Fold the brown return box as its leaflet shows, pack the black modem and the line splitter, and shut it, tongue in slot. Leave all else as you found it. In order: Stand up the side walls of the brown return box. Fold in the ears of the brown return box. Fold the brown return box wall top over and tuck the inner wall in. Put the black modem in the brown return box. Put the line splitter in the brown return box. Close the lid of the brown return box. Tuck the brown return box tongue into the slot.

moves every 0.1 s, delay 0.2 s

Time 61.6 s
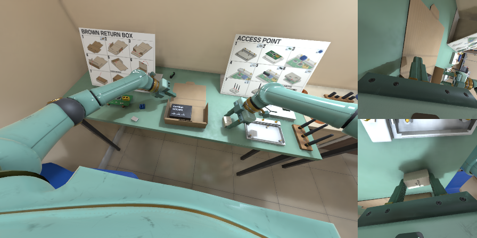C557 R561629328458591500500500400055e615554268 L495625369572566519569429485000e411575303

R499469500
R493462502
R485460507500501500500
R471471513500503500500
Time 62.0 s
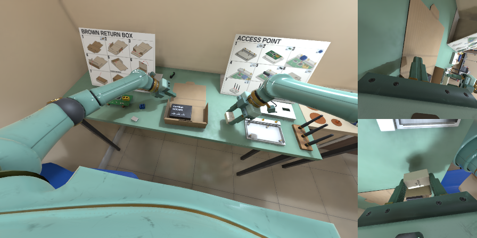C557 R560618328458591500499500400055e617548268 L495625369572566519569429485000e411575303

R458487518500505500500
R452497521500505500500e469496530
R451499522500505500500
R452500521501505500500
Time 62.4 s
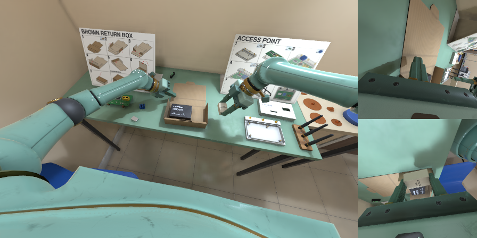C557 R547609334458591502495500400055e612543274 L495625369572567520569429485000e411575303

R455502519501506500500
R465507515501505500500
R475512511501503500500
R488516505
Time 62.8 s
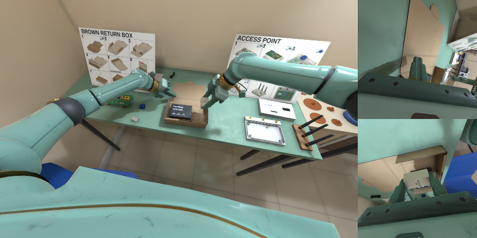C557 R527609343458591505487499401055e597543286 L495625369572567520569429485000e411575303

R497516501
R500509500
hold
hold
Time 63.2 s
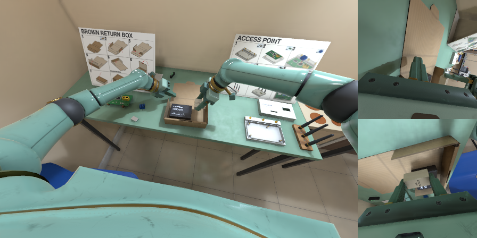C557 R523615345458591506486500401055e591547288 L495625369572567520569429485000e411575303

hold
R501510499500500500490
R501520499
R500523499e495511500
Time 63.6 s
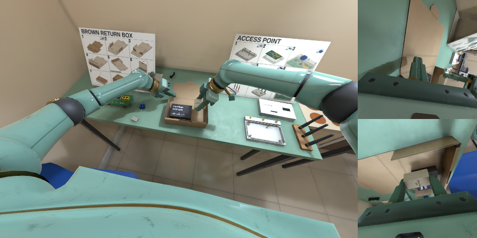C557 R523616345458591506486500401055e591547288 L495625369572566520569429485000e411575303

R500520500
R500517500
R500513499
R500508499
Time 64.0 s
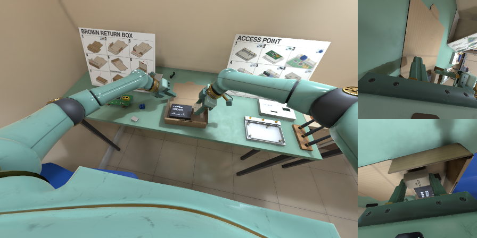C557 R523625345458591506486500401055e589552288 L495625369572566520569429485000e411575303

R499504499
hold
R500500500500500500515
hold
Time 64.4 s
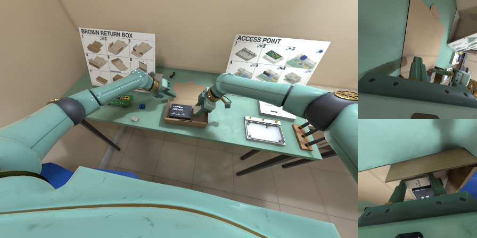C557 R523629345458591506486500401055e588555288 L495625369572566520569429485000e411575303

hold
hold
R500498499
R500491499
R500483500
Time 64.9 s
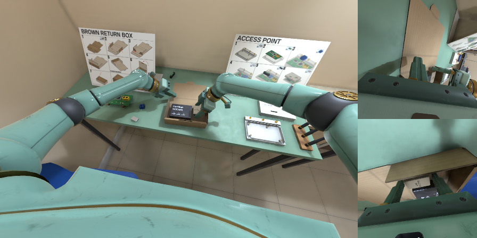C557 R523629345458591506486500401070e587555288 L495625369572566519569429485000e411575303

R500474500
R502469499502497498495
R504473496507490492500
R507483494511483486494e502474503
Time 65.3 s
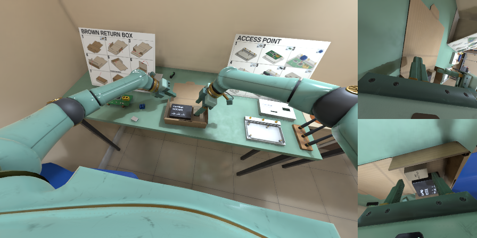C557 R523621345458591506486500401068e589551288 L495625369572566519569429485000e411575303

R508491493513480483500
R508495493514479482495
R508498494514478482500
R508499494514478482495
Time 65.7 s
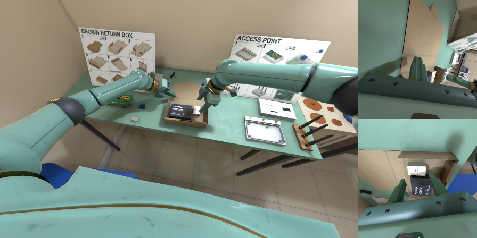C557 R526614343475596514512517402054e591541289 L495624369572566519569429485000e411575302

R508500494514479482500
R507500494514479482495
R506499494514479482500
R506499494514479483494
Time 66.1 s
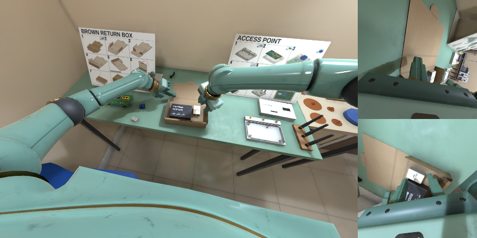C557 R529614341494595529547529416044e590536290 L495624369572566519569429485000e411575303

R507499495514479483500
R507500495514479482495
R505501495514479482500
R504501495514479483494
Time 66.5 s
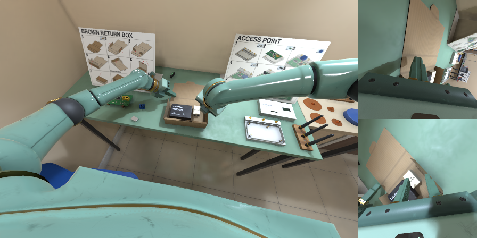C557 R532614338505587548577527442033e589533290 L495624369572566519569429485000e411575303

R504504494514479483500
R504508494514480483496
R502519495510485487500e501525499
R501528497506491493500e505538495
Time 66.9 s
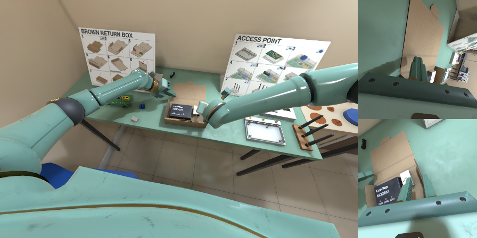C557 R534615336508574567595514473023e588534290 L495624369572566519569429485000e411575303

R502528499503496497500e504534495
R501521499
R500511499
R499504499500500500500
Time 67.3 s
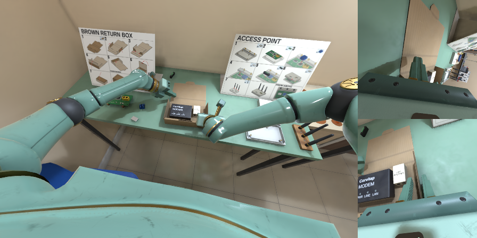C557 R534625336507567574599505486023e589546289 L495624369572567519569429485000e411575303

hold
hold
R500499500500500500494
hold
hold
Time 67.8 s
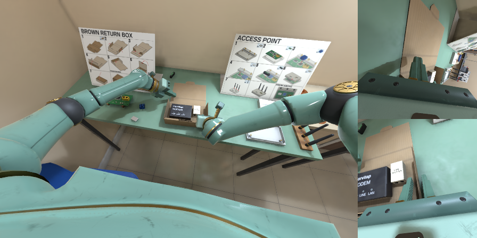C557 R534627335507567574599505486023e588549289 L495624369572566520569429485000e411575303

R500500499500500500494
hold
R500500499500500500497
hold
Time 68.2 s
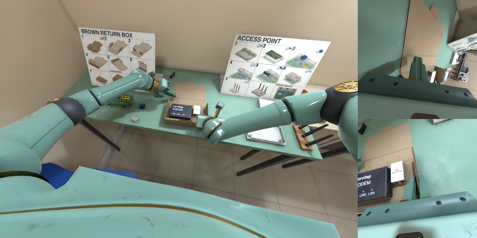C557 R534627335507567574599505486011e588549289 L495624369572566520569429485000e411575303

R500499500500500500497
hold
hold
R501499499
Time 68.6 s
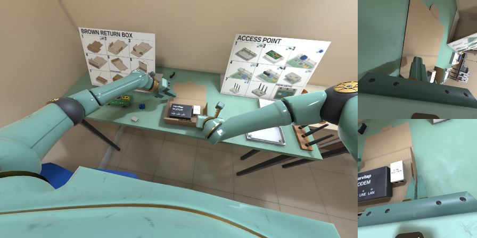C557 R534627335507567574599505486003e588549289 L495624369572566519569429485000e411575303

R503499498500500496500e502506498
R506499496499501493504e504511496
R512500493
R517500491500502498500
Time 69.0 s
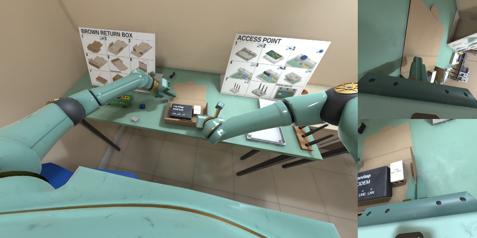C557 R535627335509567574599502486002e589549289 L495624369572566519569429485000e411575303

R520500490500502499500
R520500490500502499500
R516500492500502499500
R512500494
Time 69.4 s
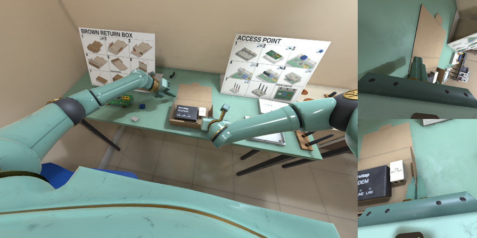C557 R542627331513567573599499483002e594551286 L495624369572566519569429485000e411575303

hold
R502499499
hold
hold
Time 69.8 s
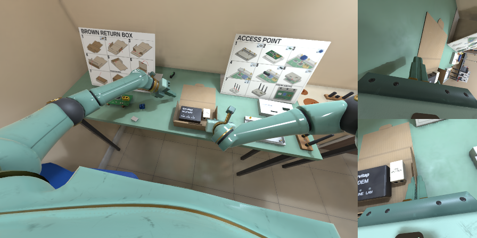C557 R546627330514567573598499482002e598551284 L495624369572566519569429485000e411575303

R501498499503500499500
R500496498506500498500
R499494497510500498500e501516495
R499493497513500497500e503524490
R500492497515500497500e502525490 L504499502
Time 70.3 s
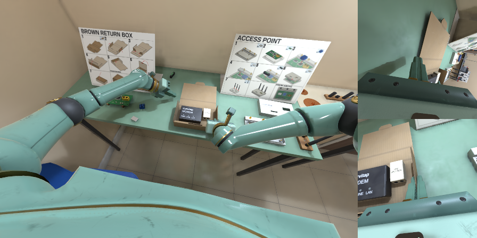C557 R546626329515563576598498481002e598552283 L495624369572566519569429485000e411575303

R499492496515500497500 L510499505
R498493496513499497500 L519500510
R498493496512499497500 L525499515
L527499519
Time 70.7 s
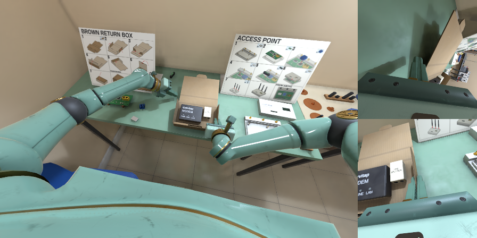C557 R546624328518546587598499481002e599562280 L498624371572567519569429485000e413575303

L525498521
R500502502495500501500 L517491515498502502500
R501505503489500502500 L507482506495505503500
R501507504486500502500 L501470494493507505500e505476512
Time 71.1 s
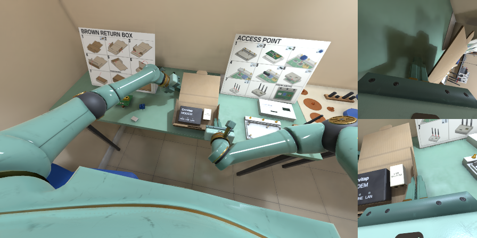C557 R546623327518539590598498481002e598565279 L509624379572567518569429485000e427574308

R500508502484499502500 L501461485492509506500e497473512
R500508502483499502500 L501458477491509507500e493473510
R500507501485499502500 L501462470491509507500e492477508
R500505501489499501500 L502469463491509508500e490480505
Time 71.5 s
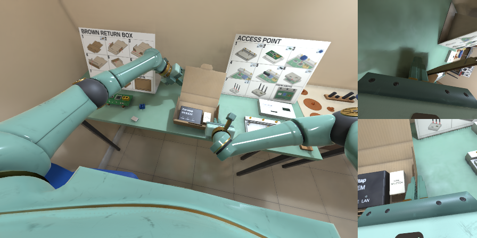C557 R546625329516555582598499481003e599560281 L509612376568573504573433485000e432566313

R501503500492500500500 L503477457492508509500
R501502500 L504488454494506509500
L505497456497506509514
L508506466503511505512
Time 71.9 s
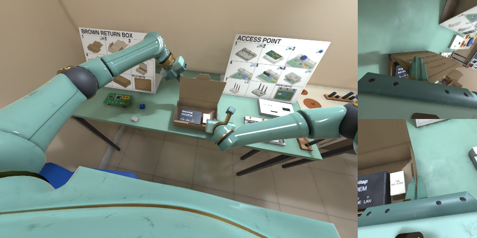C557 R546627329515567573598498482003e600554282 L510600360559580488579440483000e427558315

L510511479509518500523
L510513488512521496500
L509512492512522495518
L509511495512522495500
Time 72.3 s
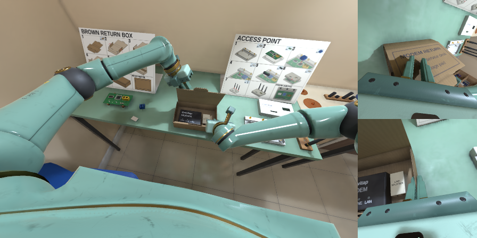C557 R546628329514567573598499483003e600554282 L513603349552584485577446465023e425558315

L509511496513523495515
L511512496513523495500e510509498
L513514497513521497527
L519517498514518501500
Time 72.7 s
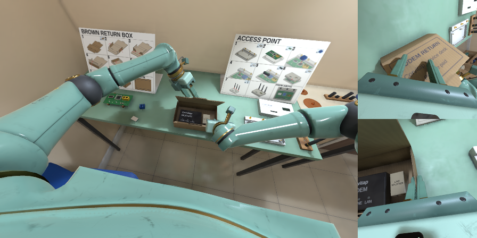C557 R546628329514568572598499482003e600554282 L517607347554583484556451434050e428563314

L525517499514514502506
L524518499508504496500
L518517498502495488500
L508511496499494490500
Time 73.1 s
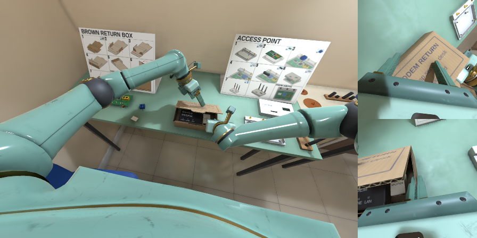C557 R546628329515568572598498481002e600554282 L526613347551585487538465415083e436566314

L501505494
R499499501 L500502492
L499502491
hold
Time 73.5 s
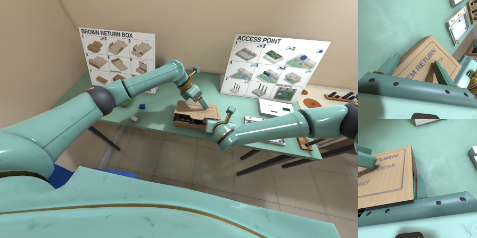C557 R546628329515567572598498482002e600554282 L528616345560579489539459417083e435572311

L500502496500500500500
hold
hold
R500499502501501500516
hold
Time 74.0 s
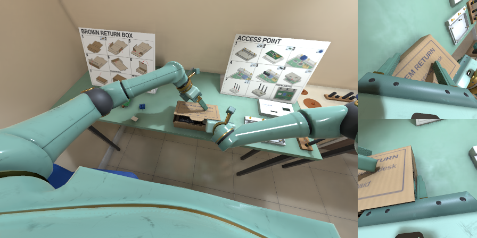C557 R546628329514568572598499482002e600554282 L528616344560579490539460417083e433572310

hold
hold
R500495496499500500500
R499487489498500501500
